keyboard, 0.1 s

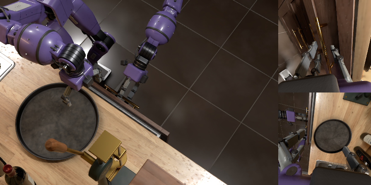R -205 1456 685, 0 100 0, -59 0 -81, 128. L -71 1854 836, -49 57 -66, -34 -82 -46, 42. Camera 1887, 1 91 42, 100 -1 0

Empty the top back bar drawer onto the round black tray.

L> x40
